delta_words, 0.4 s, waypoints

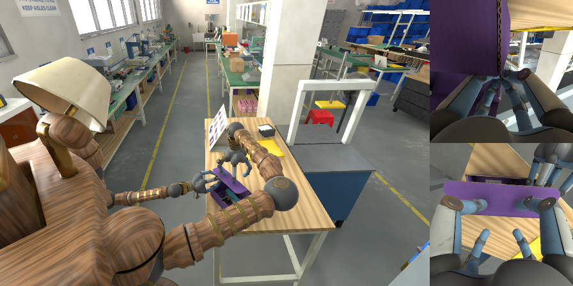R 107 769 873, 3 100 2, 12 -2 99, 91, tips 0 -55 178, 53 1 178, 0 55 179, -56 0 179. L 23 889 969, 90 5 43, -34 71 62, 2, tips 0 11 178, 11 0 179, 1 -11 178, -10 0 177. Base. Camera 1019, 0 54 84, 100 0 0

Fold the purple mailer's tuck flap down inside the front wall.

R right 3 down 35 away 3 tipaway 7 tipright 8 open 2t500499500i505498502m500500500r500500500 L left 1 up 2 away 1 tipaway 0 close 2t504480487i464507471m494537471r531492476 B500500500
